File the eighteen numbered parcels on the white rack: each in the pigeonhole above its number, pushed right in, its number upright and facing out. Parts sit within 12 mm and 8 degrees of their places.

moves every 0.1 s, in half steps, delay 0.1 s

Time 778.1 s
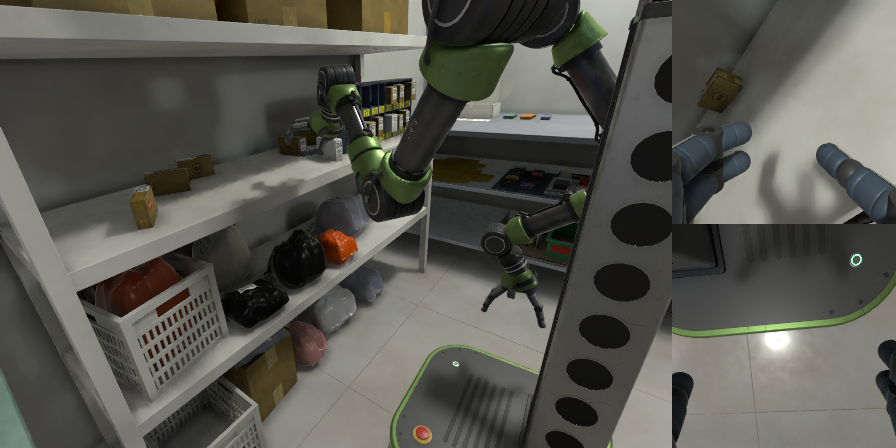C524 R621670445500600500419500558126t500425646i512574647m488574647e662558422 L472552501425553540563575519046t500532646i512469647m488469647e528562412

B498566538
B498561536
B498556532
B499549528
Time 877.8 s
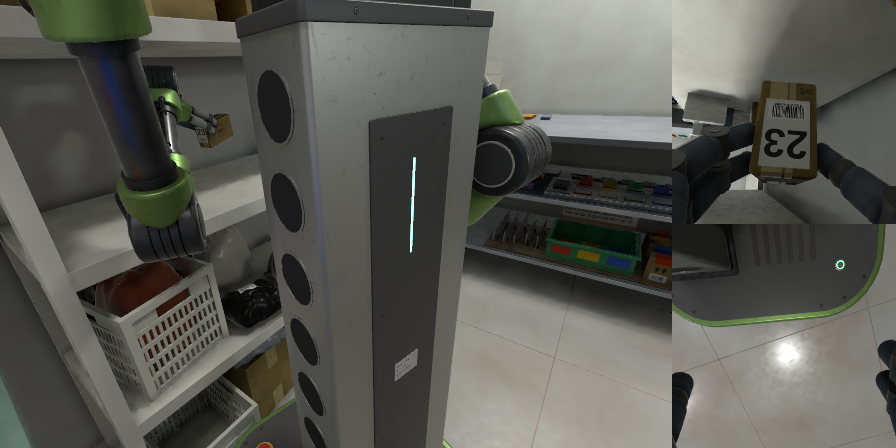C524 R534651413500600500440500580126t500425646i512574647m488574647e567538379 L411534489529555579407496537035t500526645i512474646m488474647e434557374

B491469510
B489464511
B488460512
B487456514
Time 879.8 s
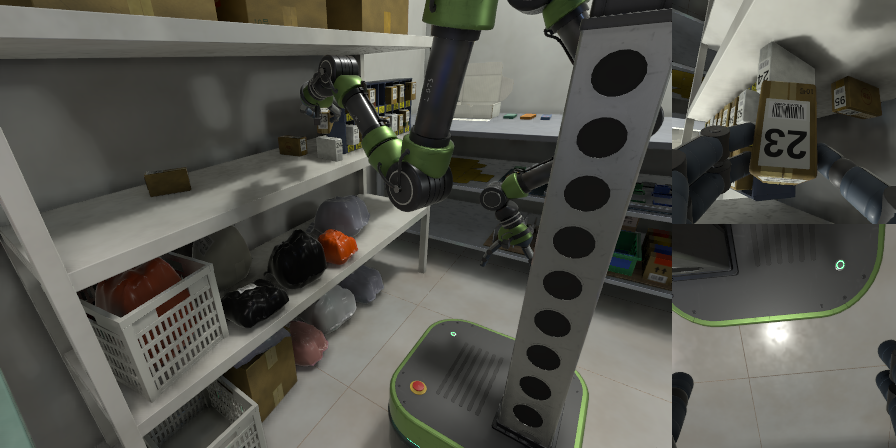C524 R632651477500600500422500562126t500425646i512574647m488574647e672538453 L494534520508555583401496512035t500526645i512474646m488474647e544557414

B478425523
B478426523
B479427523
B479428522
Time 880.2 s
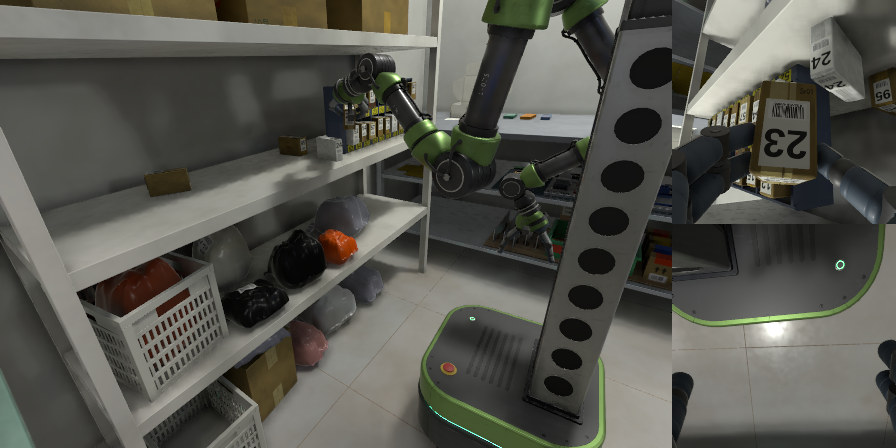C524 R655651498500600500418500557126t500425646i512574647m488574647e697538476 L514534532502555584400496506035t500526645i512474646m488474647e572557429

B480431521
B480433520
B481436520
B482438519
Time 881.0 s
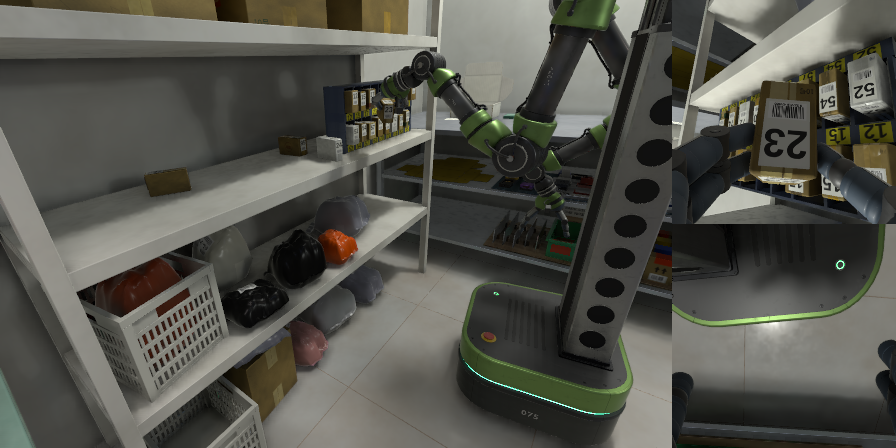C524 R691651537500600500412500547126t500425646i512574647m488574647e734538520 L547534555493555583400496494035t500526645i512474646m488474647e615557459

B487457513
B488461512
B489466510
B491470509
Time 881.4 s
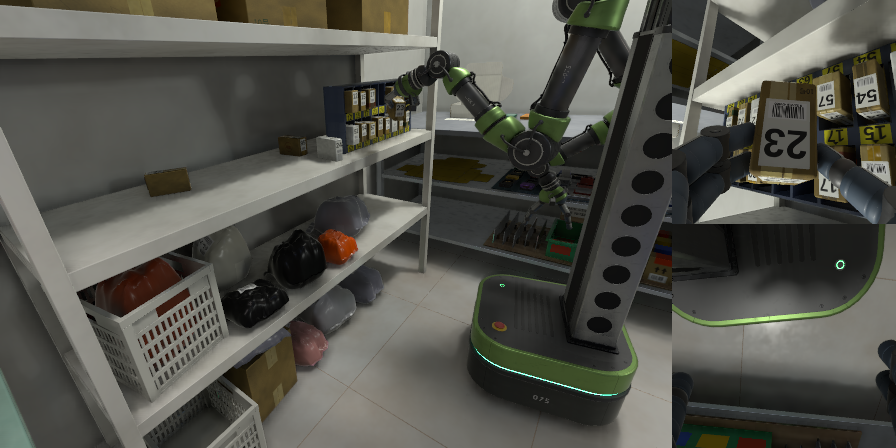C524 R702651551500600500410500544126t500425646i512574647m488574647e746538536 L558534563490555583401496490035t500526645i512474646m488474647e630557471

B492475508
B494479507
B495484505
B497489503
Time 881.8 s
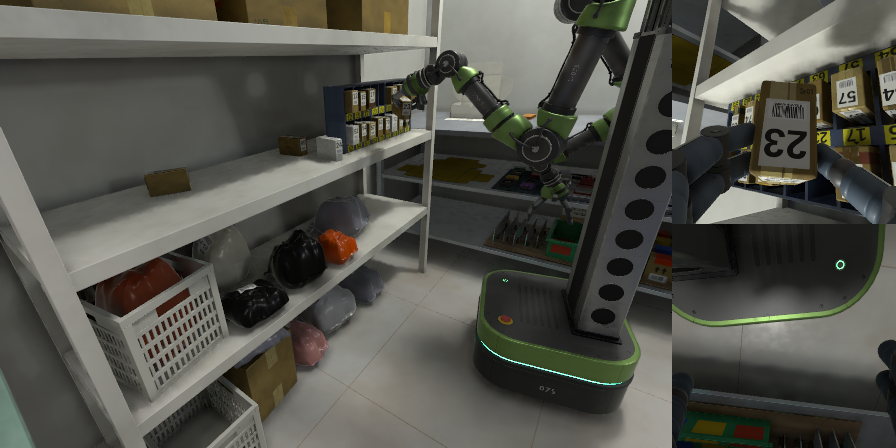C524 R708651560500600500409500542126t500425646i512574647m488574647e753538545 L564534569488555583401496488035t500526645i512474646m488474647e638557478

hold
hold
hold
hold
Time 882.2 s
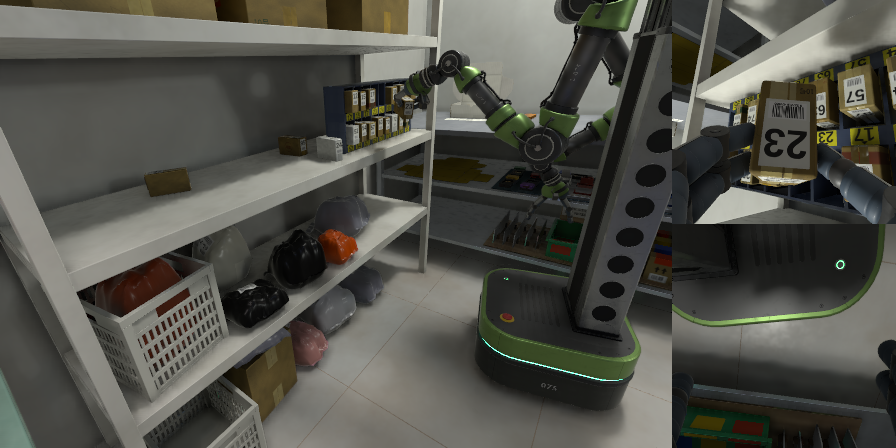C524 R710651563500600500409500541126t500425646i512574647m488574647e755538548 L566534570487555583401496488035t500526645i512474646m488474647e640557480

hold
hold
L501496506496494499500
L503492514491488496500
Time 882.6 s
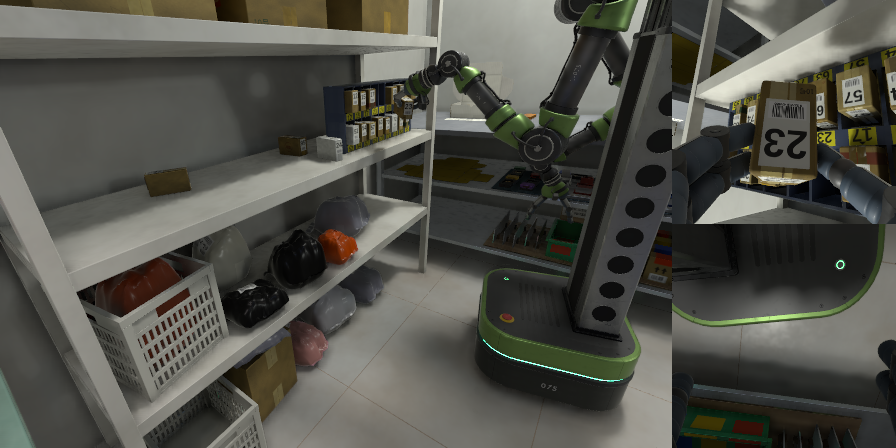C524 R710651562500600500409500541126t500425646i512574647m488574647e755538548 L565534570487555583401496488035t500526645i512474646m488474647e640557479

L504486528484474491500
L507480541481464490500
L510472555481448488500
L512468563483438489500
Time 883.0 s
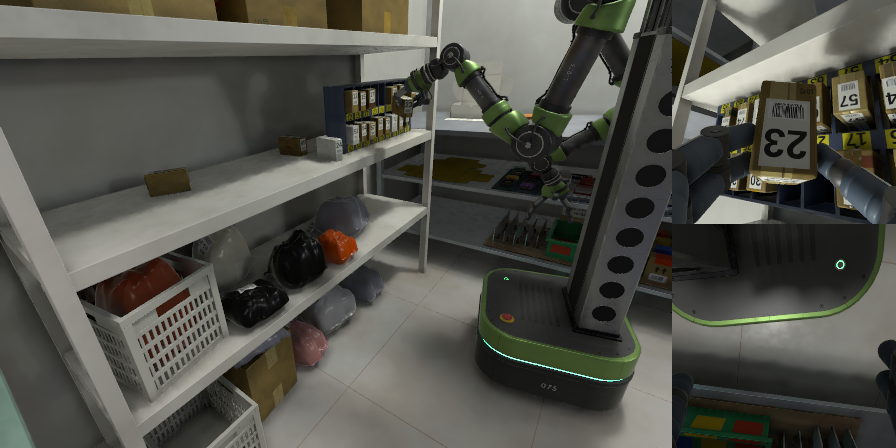C524 R710651562500600500409500541126t500425646i512574647m488574647e755538548 L566533574480561577403498476035t500526645i512474646m488474647e637555486

L512464567488432490500
L510466565492432493500
L504470558495438497500
L500476547498448498500
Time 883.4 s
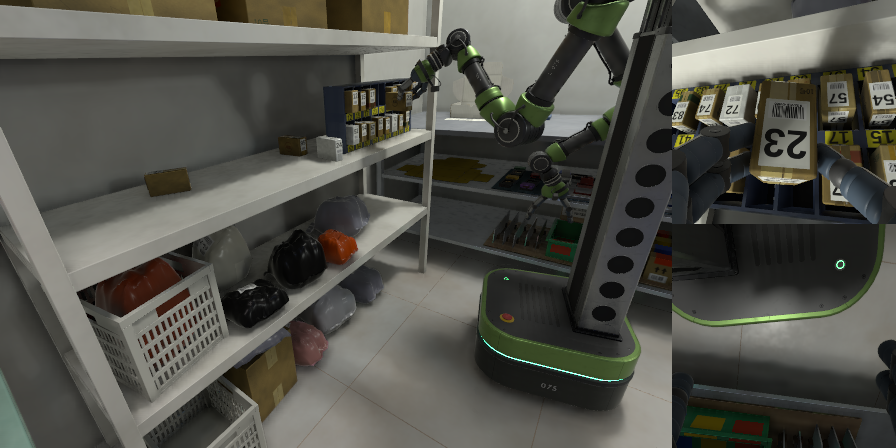C524 R710651562500600500409500541126t500425646i512574647m488574647e755538548 L567528584459569560418501443035t500526645i512474646m488474647e634548505

L497482531498462500500
L494488520498474500500
L496492509
L497496503500494500500
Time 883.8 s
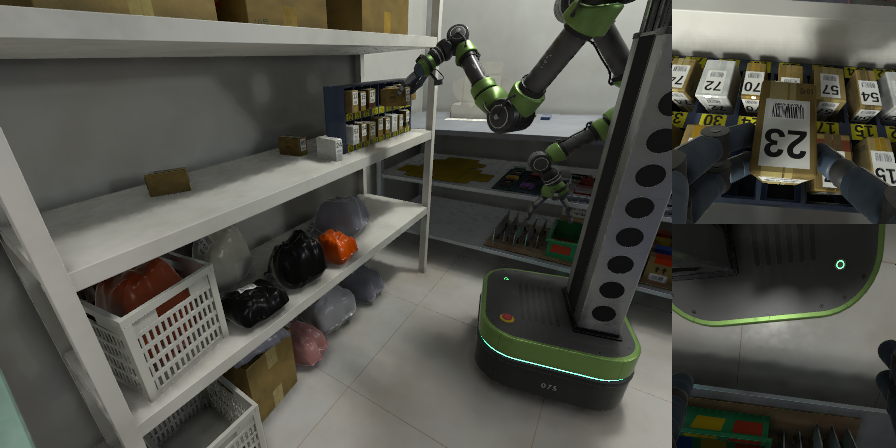C524 R710651562500600500409500541126t500425646i512574647m488574647e755538548 L566525591445570546436500424035t500526645i512474646m488474647e633541517

hold
hold
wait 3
L501498494
hold
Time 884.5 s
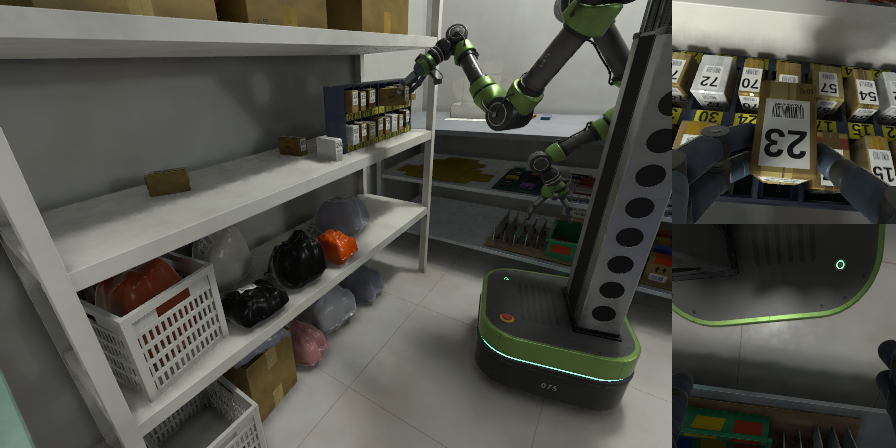C524 R710651562500600500409500541126t500425646i512574647m488574647e755538548 L565525592444570545438500422035t500526645i512474646m488474647e633540519

hold
hold
hold
L489500506500498500500
L478502513
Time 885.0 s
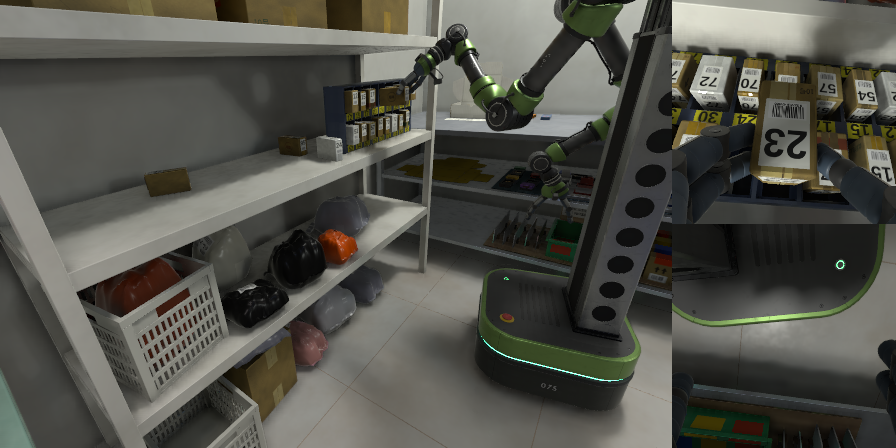C524 R710651562500600500409500541126t500425646i512574647m488574647e755538548 L565525591444570545438500422035t500526645i512474646m488474647e633540518

L468502521500496500500
L464504524
L461500529502498502500
L461502529
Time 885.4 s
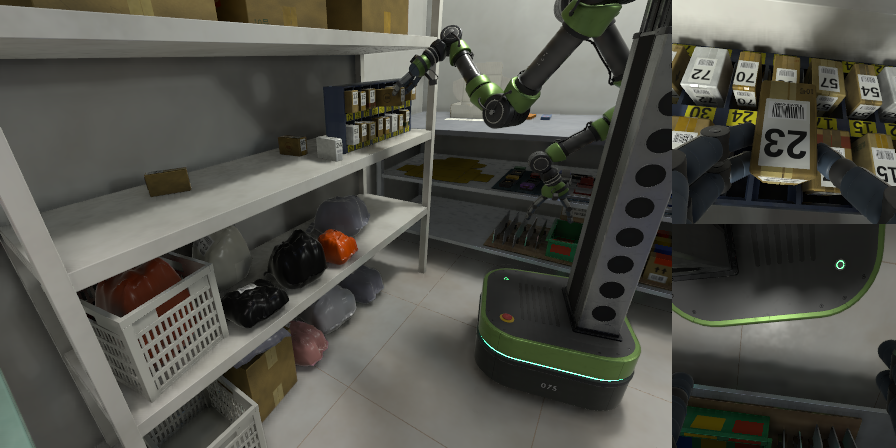C524 R710651562500600500409500541126t500425646i512574647m488574647e755538548 L562525594443570544439500421035t500526645i512474646m488474647e631538521

L459500529
L459502529
L458502532
L458506532
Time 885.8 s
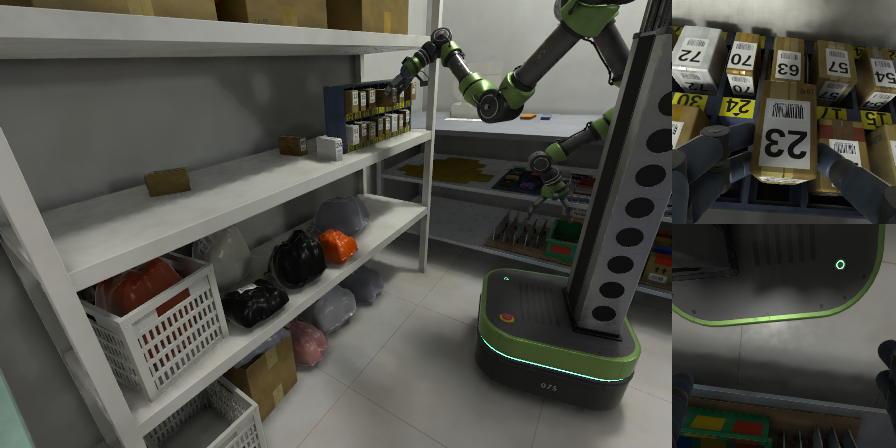C524 R710651562500600500409500541126t500425646i512574647m488574647e755538548 L554526600443569544439500421035t500526645i512474646m488474647e627534524

L463506526
L470506521
L480504512
hold
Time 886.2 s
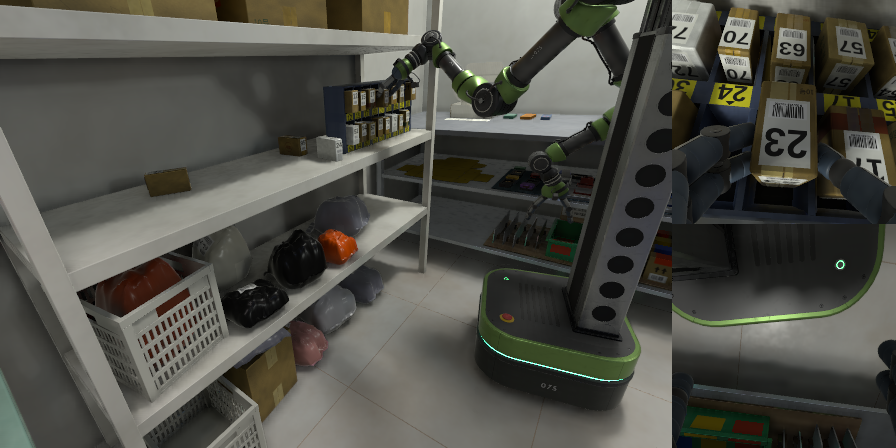C524 R710651562500600500409500541126t500425646i512574647m488574647e755538548 L548527605443569544439500421035t500526645i512474646m488474647e624530527

hold
hold
L494504501
L493504504
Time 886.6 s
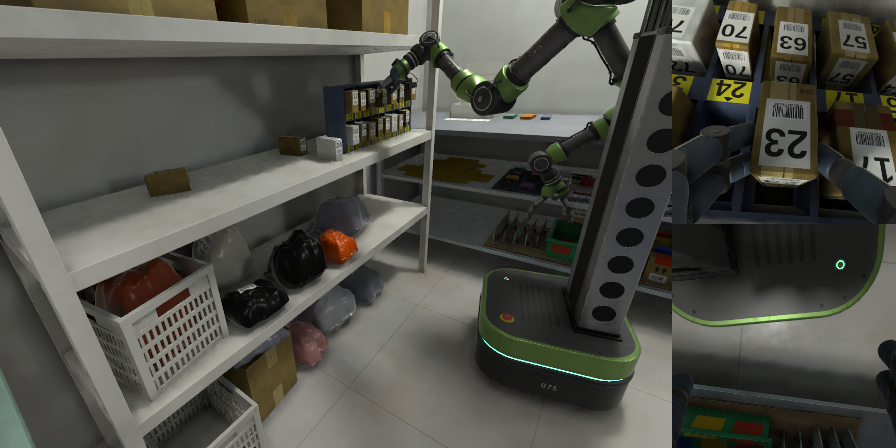C524 R710651562500600500409500541126t500425646i512574647m488574647e755538548 L547527606443569544439500421035t500526645i512474646m488474646e623530528

L493504504
hold
hold
hold
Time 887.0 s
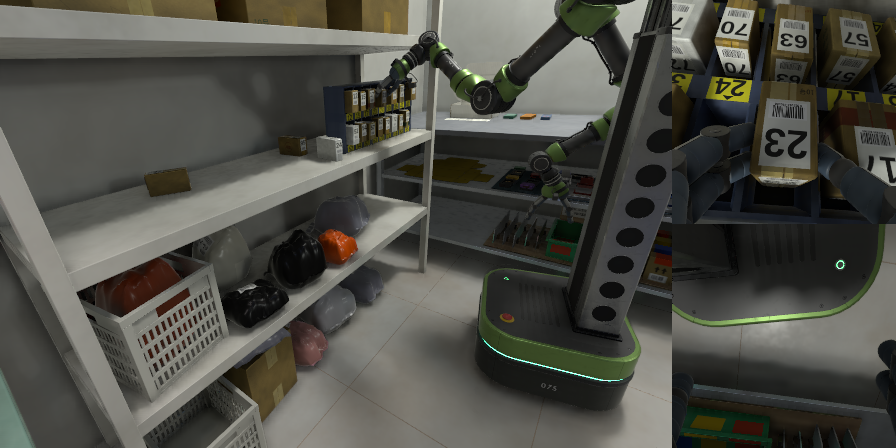C524 R710651562500600500409500541126t500425646i512574647m488574647e755538548 L546527606443569544439500421035t500526645i512474646m488474646e623529528

L500500498
hold
hold
hold
L500498498
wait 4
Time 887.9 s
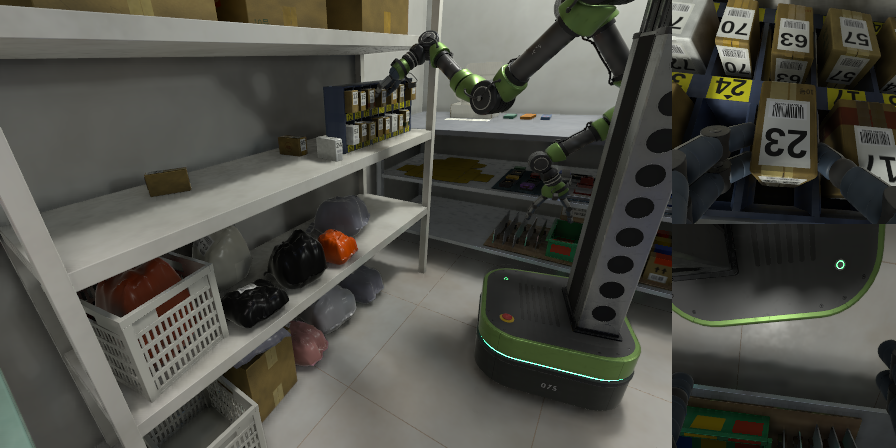C524 R710651562500600500409500541126t500425646i512574647m488574647e755538548 L546527606443569544439500421035t500526645i512474646m488474647e623529528

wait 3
Lt500493499i500506499m500507498
Lt500497500i500502500m500503500
Lt500501500i500499500m500499500
Lt500502500i500498500m500498500
Lt500504500i500497500m500497500
hold
hold
Lt500504500
Lt500504500
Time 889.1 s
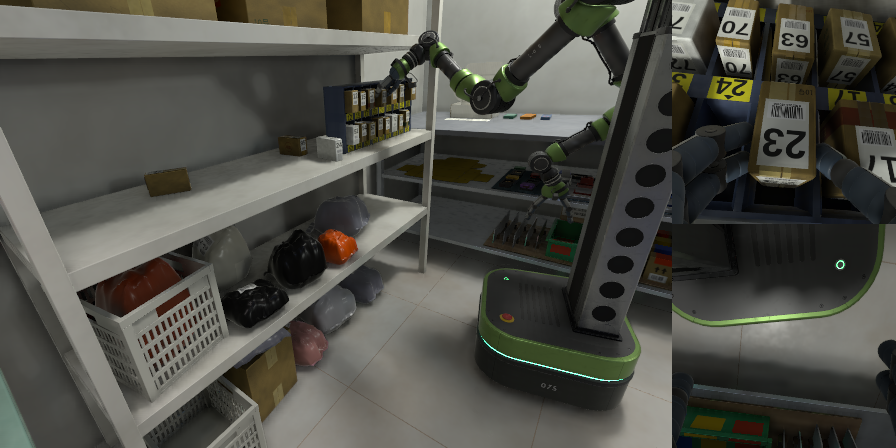C524 R710651562500600500409500541126t500425646i512574647m488574647e755538548 L546527607443569544439500421039t500527645i512471646m488471647e623529528

Lt500505500
L501498496
L508500488t500506501
L518504480
L534504466
L548502459
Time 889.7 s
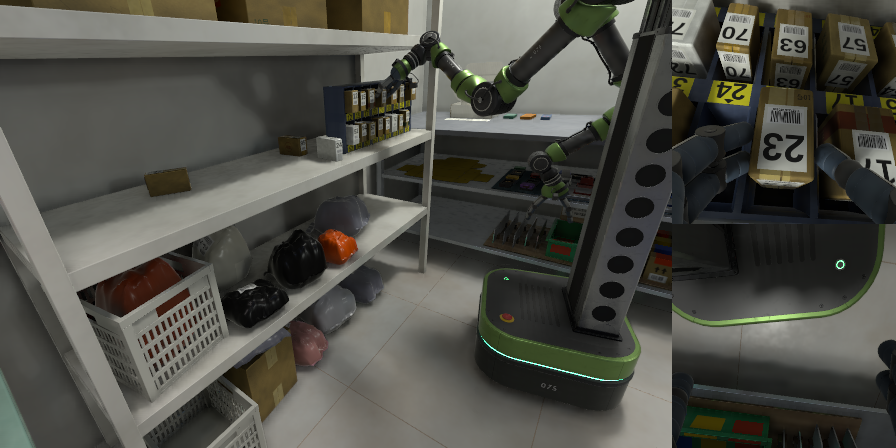C524 R710651562500600500409500541126t500425646i512574647m488574647e755538548 L548527605443569544439500421044t500531645i512470646m488471647e624530527

L549500461t500499500
L540500467m500499500
L516502468
L493506469
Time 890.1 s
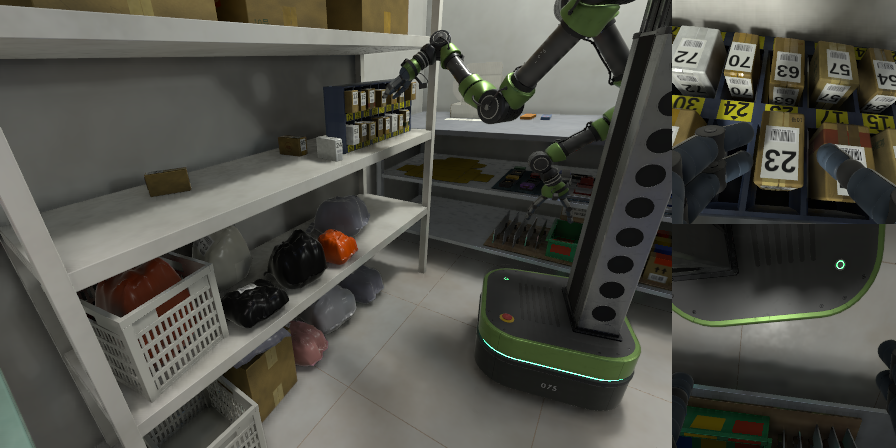C524 R710651562500600500409500541126t500425646i512574647m488574647e755538548 L555528599443569544439500421044t500532645i512470646m488470647e628535523

L477506470i500499500
L470506476
L469502490
L470500504
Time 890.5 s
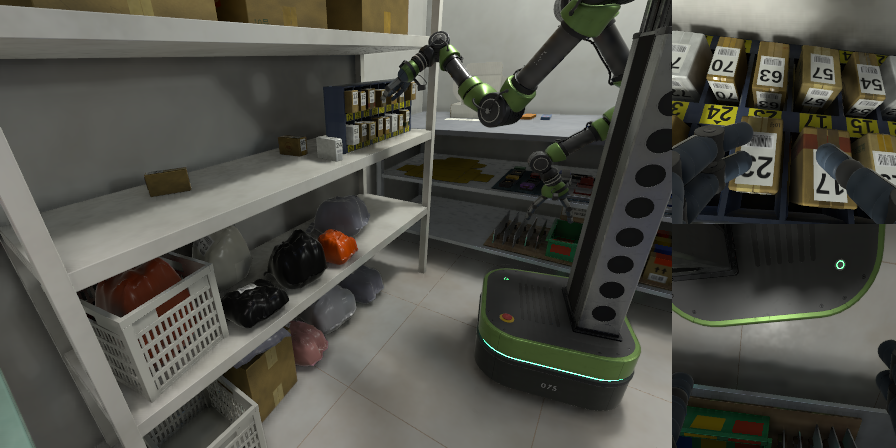C524 R710651562500600500409500541126t500425646i512574647m488574647e755538548 L551529595443569544439500421044t500531645i512470646m488470647e627537520

L473498516
L475498518
L482498512
hold
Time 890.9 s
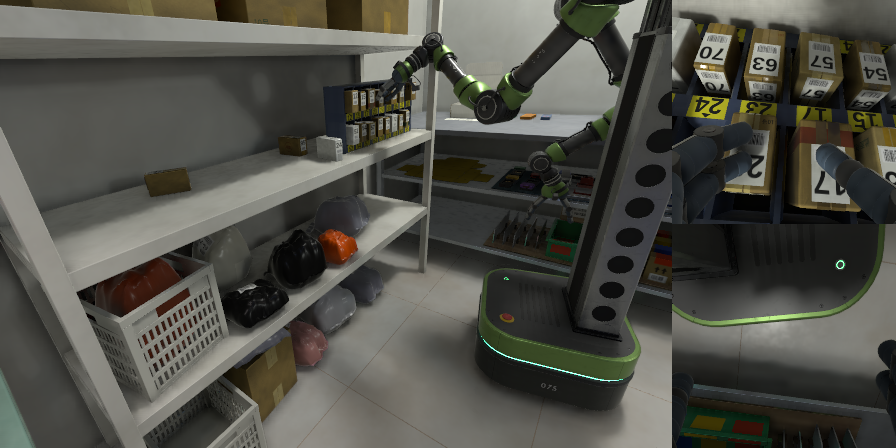C524 R710651562500600500409500541126t500425646i512574647m488574647e755538548 L547529597443569544439500421044t500531645i512470646m488470647e624535522

hold
L496498501500500500500m500498500
Lm500497500
hold
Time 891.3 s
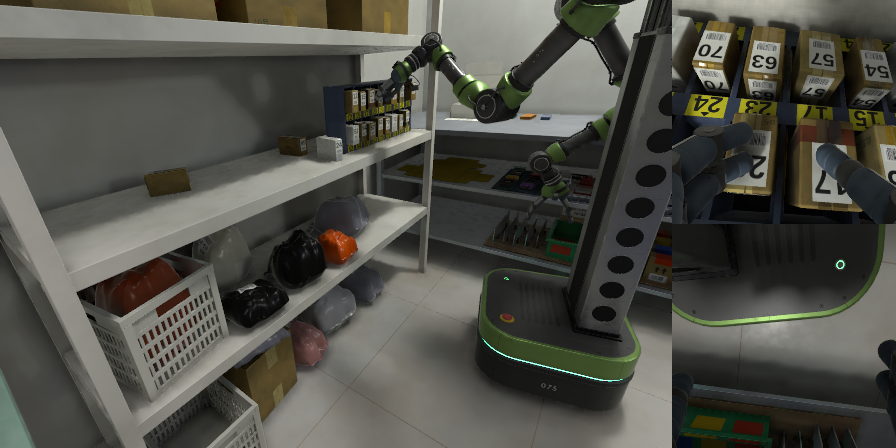C524 R710651562500600500409500541126t500425646i512574647m488574647e755538548 L546529597443570544439500421044t500531645i512470646m488471646e624535522

L503498497m500497501
L514498489502498500500
L520500481506496499500
L521502473511494496500m500500501
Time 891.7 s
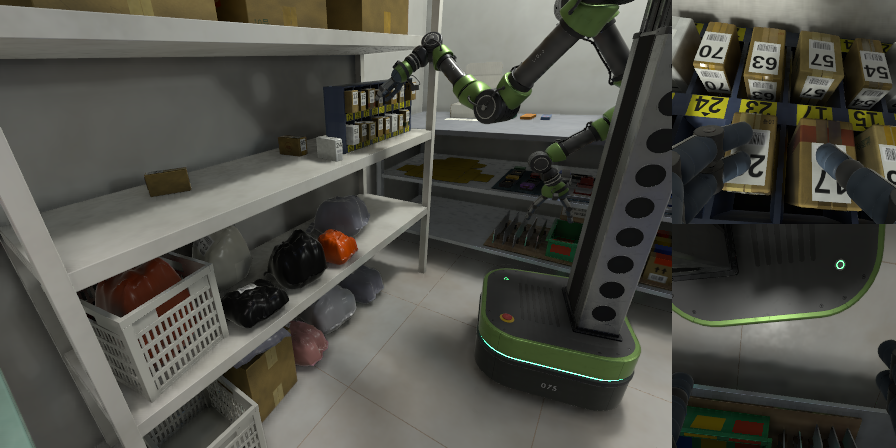C524 R710651562500600500409500541126t500425646i512574647m488574647e755538548 L547529597443570544439500421045t500531645i512470646m488469647e624535522

L515504466520490489500m500501500
L505508458533484481500
L497516449545478474500
L486520444555472470500
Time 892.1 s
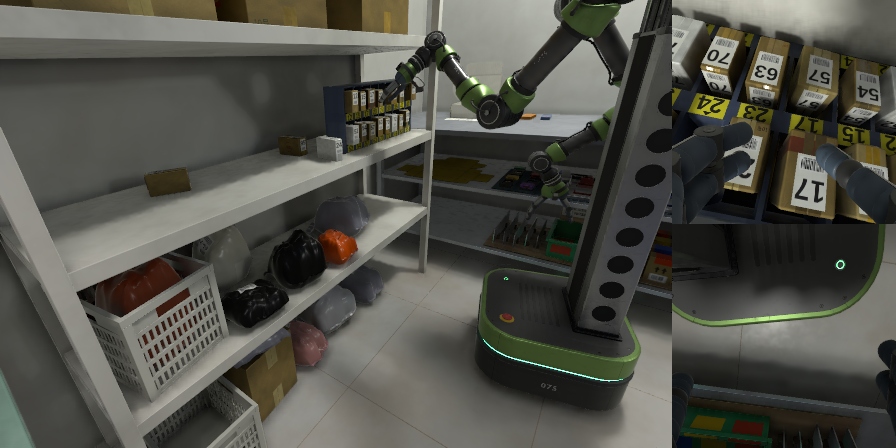C524 R710651562500600500409500541126t500425646i512574647m488574647e755538548 L549530592445567549445515418045t500531645i512470646m488469647e625538518

L478526437560468466500
L470526435562466464500
L466528436561466462500
L462526439561466460500
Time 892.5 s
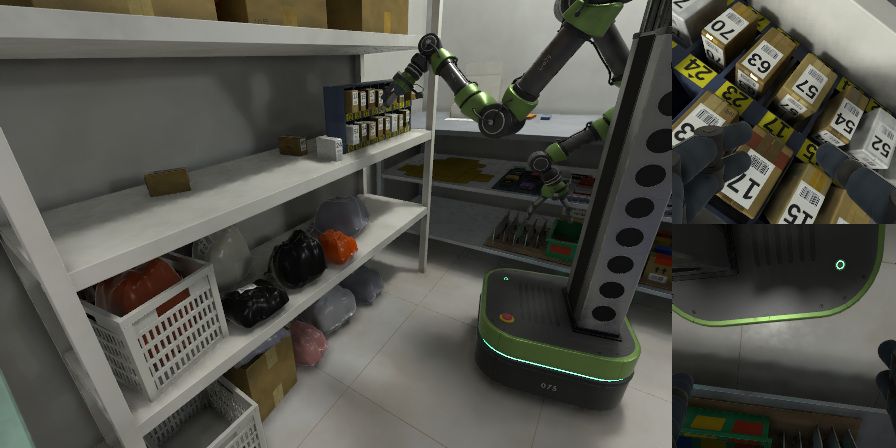C524 R710651562500600500409500541126t500425646i512574647m488574647e755538548 L545534582447558561466552421045t500531645i512470646m488469647e623543508

L460524439559464459500
L460524439556464457500
L459522441556462455500
L459522441553462454500
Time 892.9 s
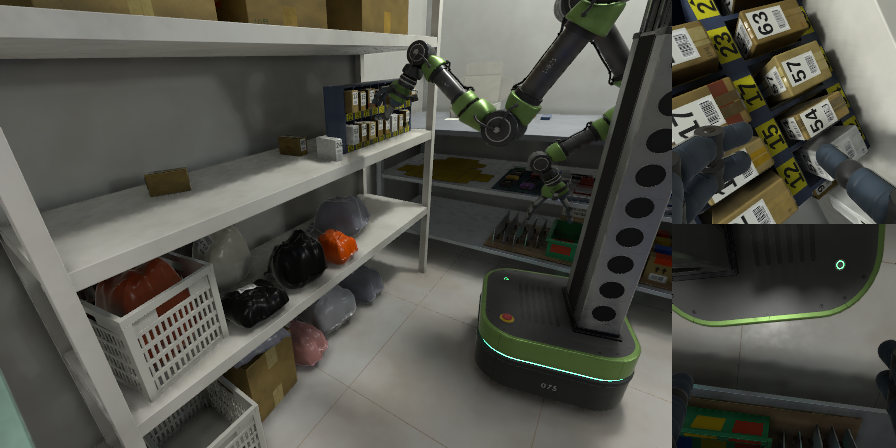C524 R710651562500600500409500541126t500425646i512574647m488574647e755538548 L539538574446550568493578438045t500531645i512470646m488469647e621547498

L457518444551462452500
L457516444549462451500
L454514449548462449500
L453512451548464447500
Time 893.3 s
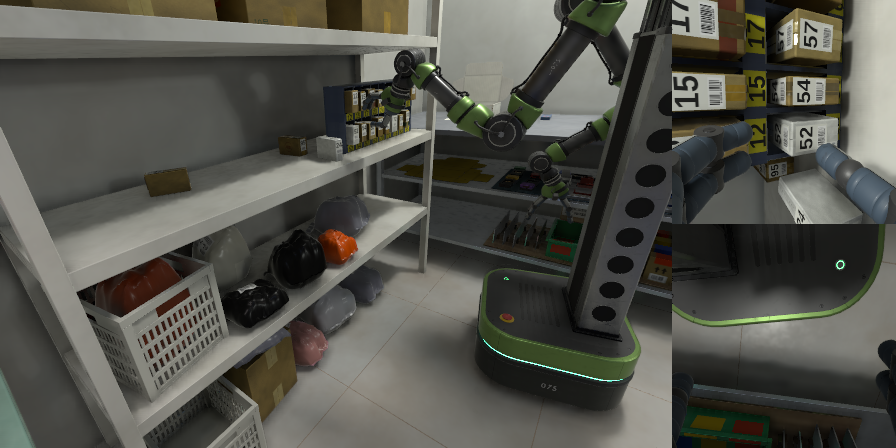C524 R710651562500600500409500541126t500425646i512574647m488574647e755538548 L531542563443543570532590470045t500531645i512470646m488469647e618548491

L449512454545464445500
L448512456545464445500
L446512460545464445500
L445512463545464445500
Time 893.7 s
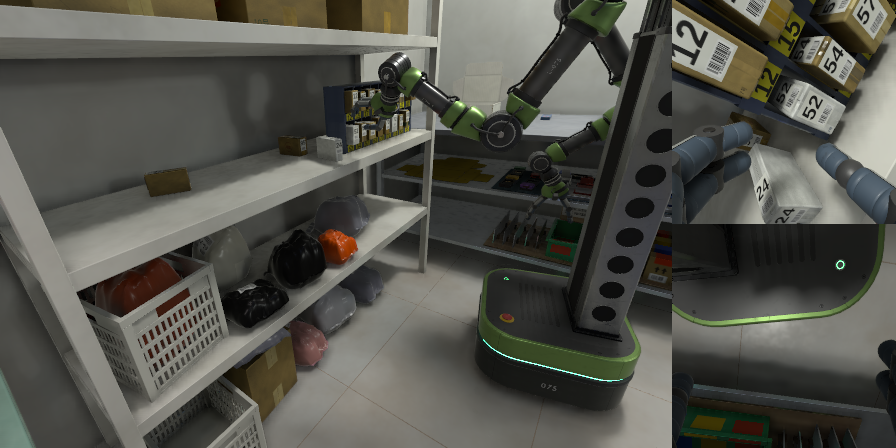C524 R710651562500600500409500541126t500425646i512574647m488574647e755538548 L522544555442543569562578504045t500531645i512470646m488469647e613547486

L445510465543464446500
L445512465543464444500
L446512469543464444500
L447514473543464444500
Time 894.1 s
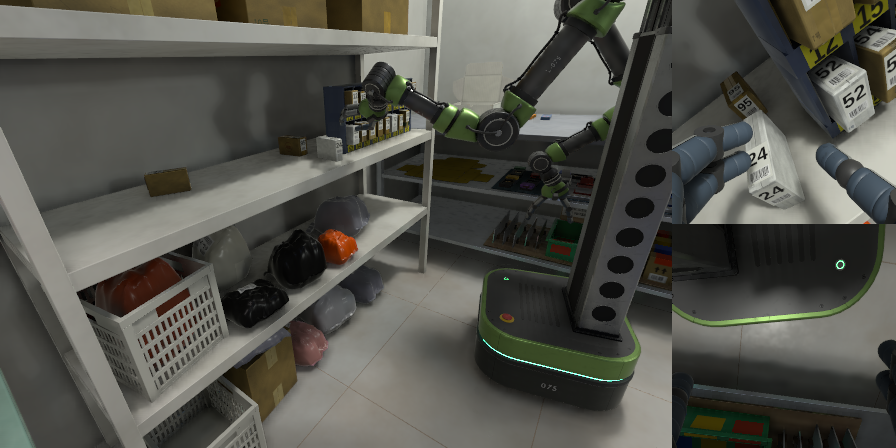C524 R710651562500600500409500541126t500425646i512574647m488574647e755538548 L512546550442545568579549536045t500531645i512470646m488469647e608545482

L452516476542466448500
L459516482537470453500
L471516488531476463500
L480512494521482473500
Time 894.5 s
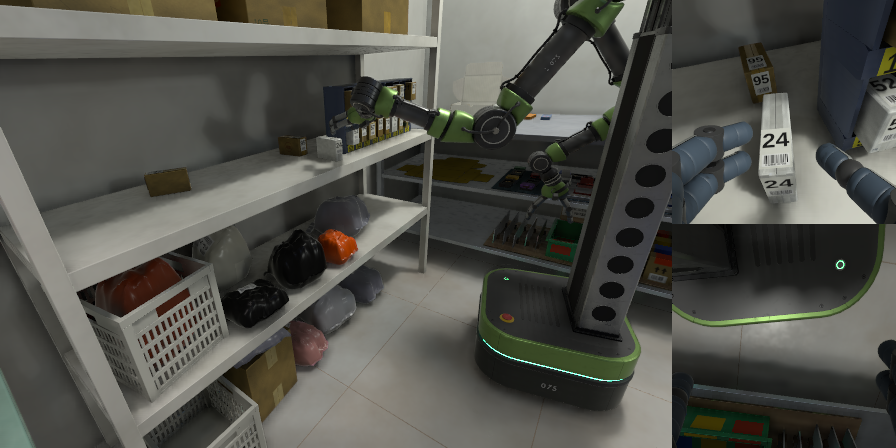C524 R710651562500600500409500541126t500425646i512574647m488574647e755538548 L504549546443547567580513559045t500531645i512470646m488469647e604543479

L489508496515490483500
L496502499
L500500500503498497500
hold
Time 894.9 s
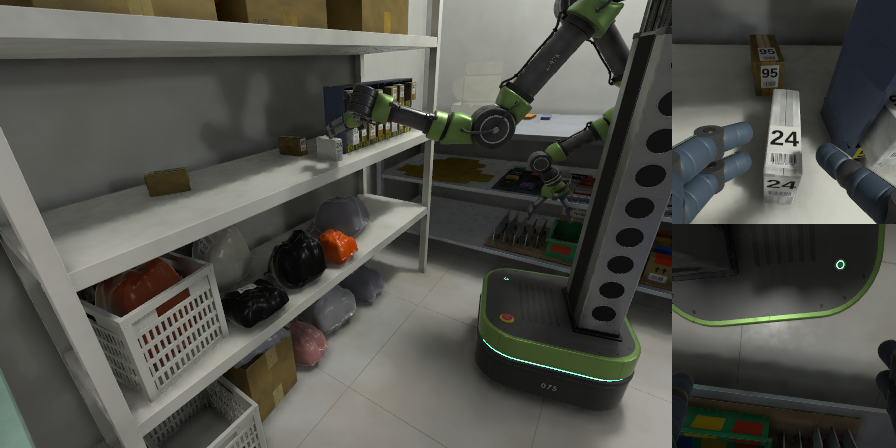C524 R710651562500600500409500541126t500425646i512574647m488574647e755538548 L502551545444547568577500564045t500531645i512470646m488469647e602543478

L502498500
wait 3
L502498502
hold
hold
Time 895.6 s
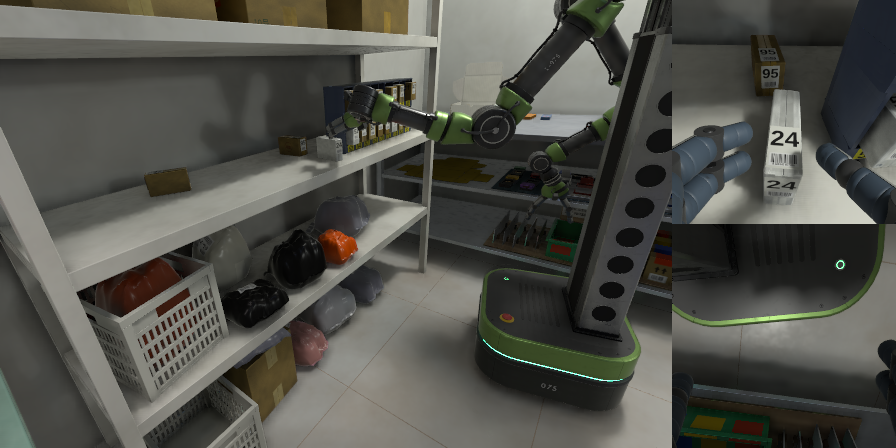C524 R710651562500600500409500541126t500425646i512574647m488574647e755538548 L502551545443547568576500564045t500531645i512470646m488469647e603543478

hold
L501510504
L497524507
L496540509
L494546510
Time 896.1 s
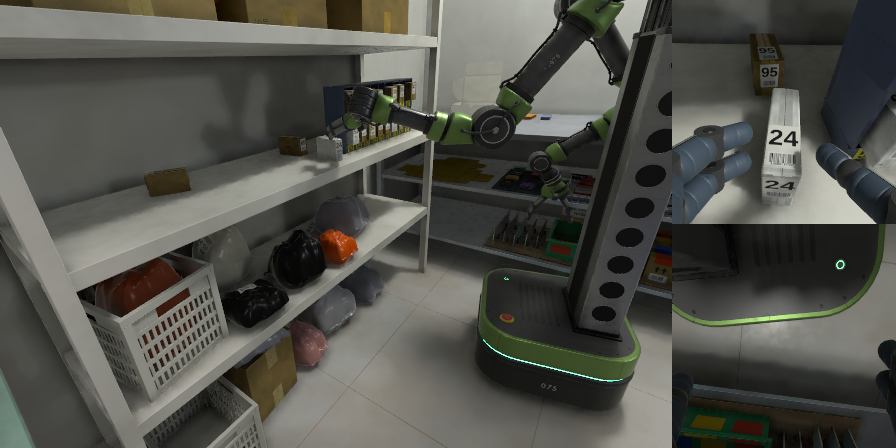C524 R710651562500600500409500541126t500425646i512574647m488574647e755538548 L502553546443547568576500564045t500531645i512470646m488469647e603543478

L494544510
L495536507
L497522505
hold
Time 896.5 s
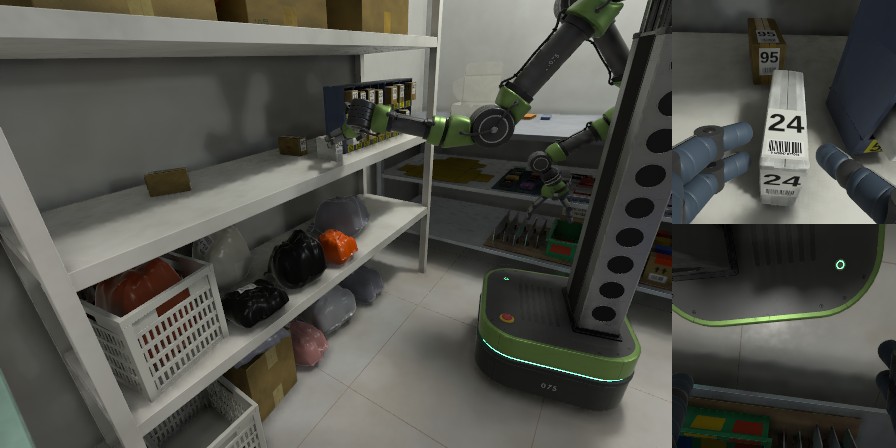C524 R710651562500600500409500541126t500425646i512574647m488574647e755538548 L500560548443547568577500564045t500531645i512470646m488469647e602542479

hold
hold
Lt500496500i500504500m500504500
Li500505500m500505500
Lt500495500m500505500
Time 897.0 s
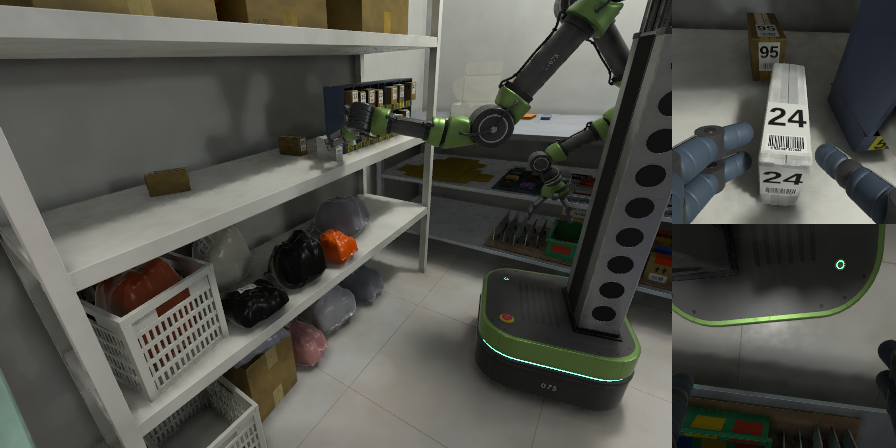C524 R710651562500600500409500541126t500425646i512574647m488574647e755538548 L500562548443547568576500564044t500531645i512470646m488470647e602542479

Lt500495500i500505500m500505500
Lt500496500i500505500m500505500
Lt500496500m500505500
Lt500496500i500505500m500505500
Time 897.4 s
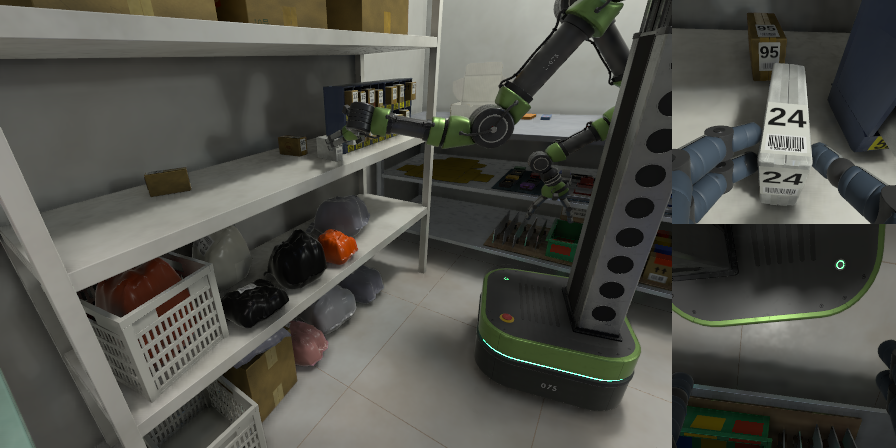C524 R710651562500600500409500541126t500425646i512574647m488574647e755538548 L500562548443547568576500564032t500525645i512476646m488476647e602542479

Lt500499500i500501500m500501500
Lt500496499i500503499m500503499
Lt500492497i500505498m500506498
Lt500490497i500507498m500508498
Lm500507498
Lt500491497i500508498m500508497
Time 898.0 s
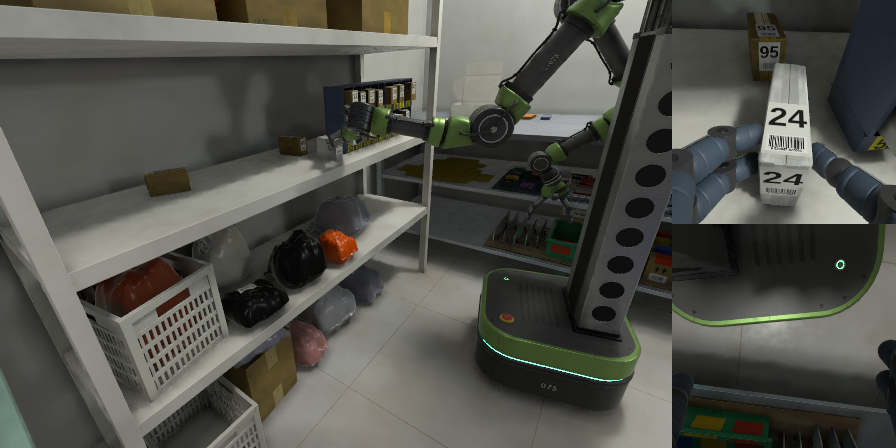C524 R710651562500600500409500541126t500425646i512574647m488574647e755538548 L500562548443547568576500564028t500523645i512478646m488478647e602542479

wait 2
L502484500m500508498
L506470499
L514456497498498500500
L529454494498494500500
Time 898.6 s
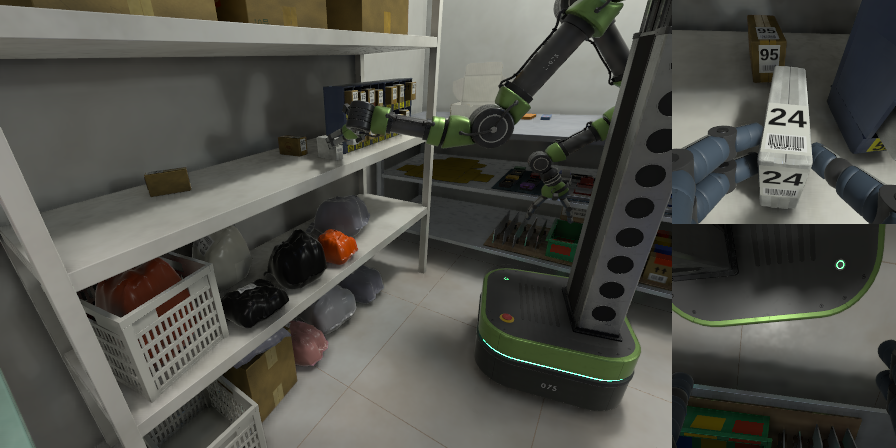C524 R710651562500600500409500541126t500425646i512574647m488574647e755538548 L500560548443547568576500564027t500523645i512478646m488478646e602542479

L557454490498490500500
L587454485498486498500
L613458484498484498500
L630458486496486499500
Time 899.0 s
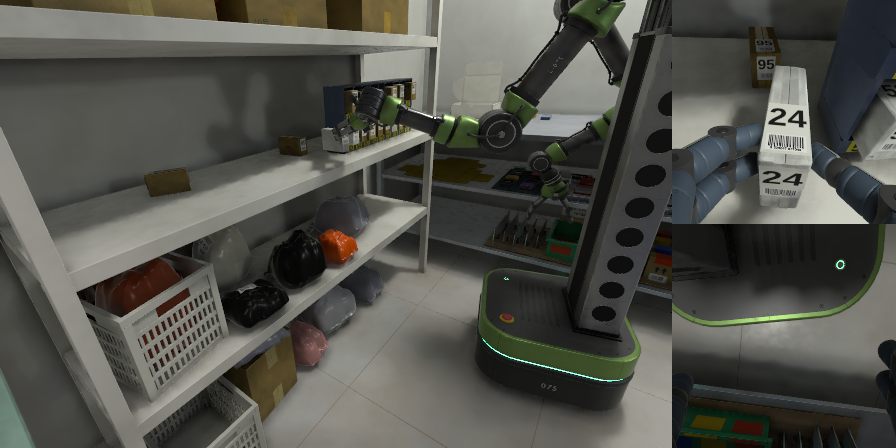C524 R710651562500600500409500541126t500425646i512574647m488574647e755538548 L506553547441548565574501567027t500523645i512478646m488478646e609547478

L635462499496488499500
L632462514498490498500
L625462540
L618458562
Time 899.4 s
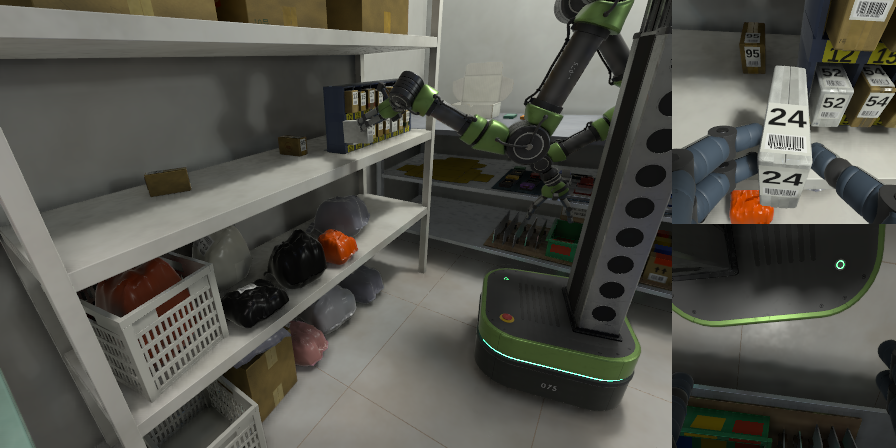C524 R710651562500600500409500541126t500425646i512574647m488574647e755538548 L529546545436550558567502574027t500523645i512478646m488478646e627555476

L610454583502500502500
L605452596504500501500
L602452605
L600450611504500501500
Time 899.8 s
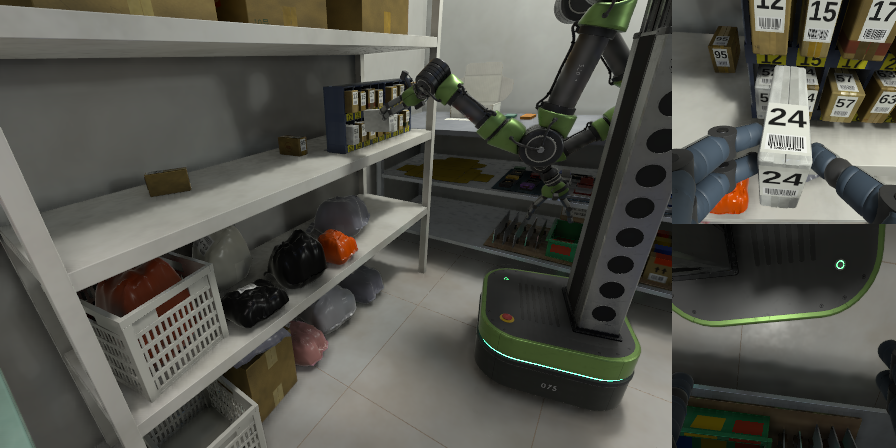C524 R710651562500600500409500541126t500425646i512574647m488574647e755538548 L546540555435550557566502575027t500523645i512478646m488478646e637557477

L596450614
L591450615
L584452615502500502500
L572454613504498501500
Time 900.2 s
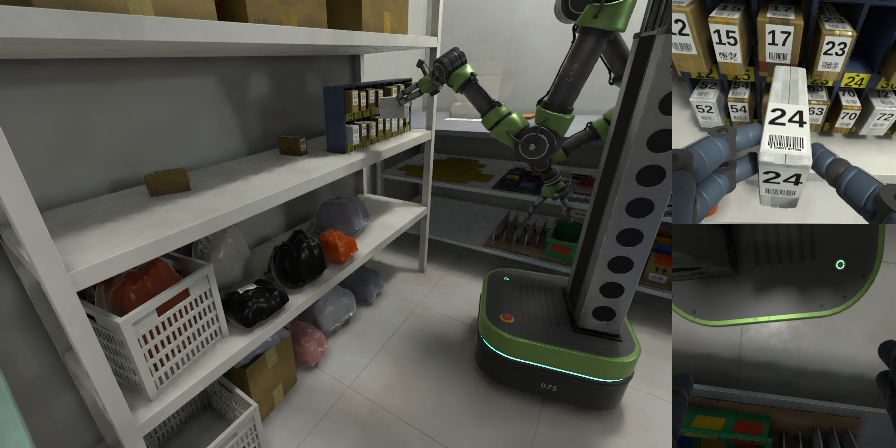C524 R710651562500600500409500541126t500425646i512574647m488574647e755538548 L563532574434549557566501575027t500523645i512478646m488478646e638556483

L551462605504496501500
L530468592502494502500
L511478571
L500486549500496502500
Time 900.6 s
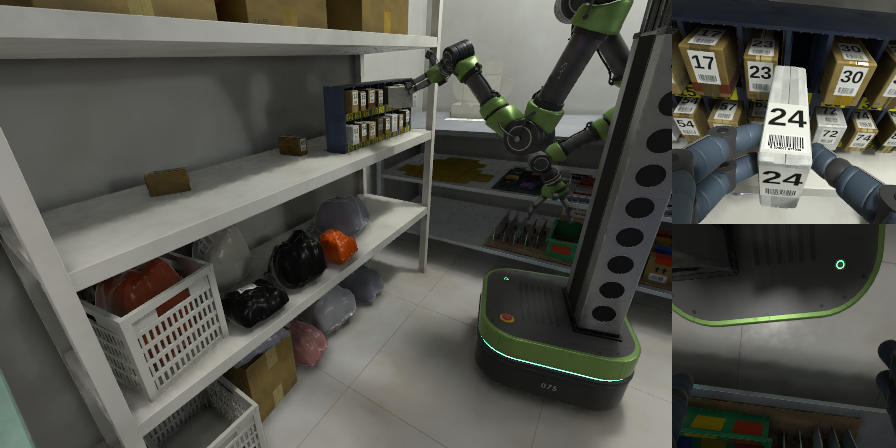C524 R710651562500600500409500541126t500425646i512574647m488574647e755538548 L574524595432547556564500577027t500523645i512478646m488478646e636553494

L497492525
hold
hold
hold
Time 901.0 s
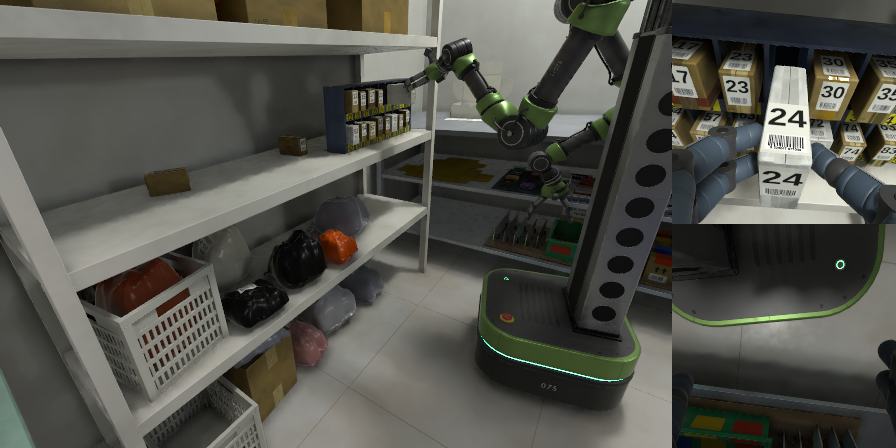C524 R710651562500600500409500541126t500425646i512574647m488574647e755538548 L574522602431547555562500578027t500523645i512478646m488478646e635551499

hold
hold
L500500498
L499500496
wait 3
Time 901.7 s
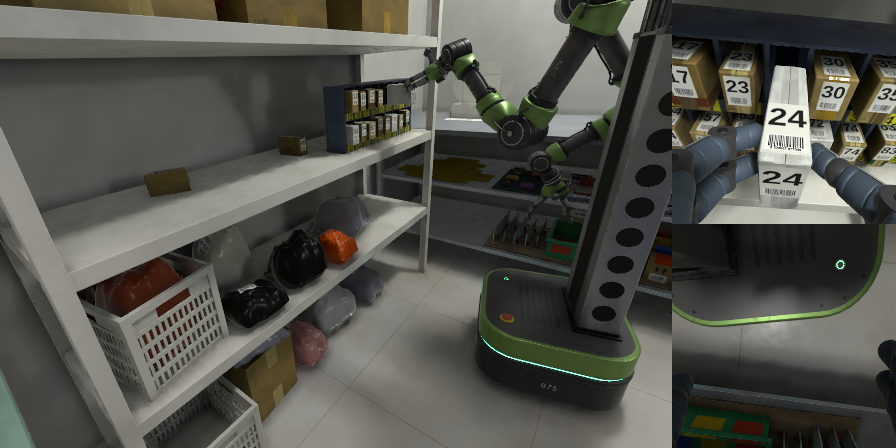C524 R710651562500600500409500541126t500425646i512574647m488574647e755538548 L574523602431547555563500578027t500523645i512478646m488478646e635551499

L489500506500498500500
L479500515
L468500523500496500500
L465500526
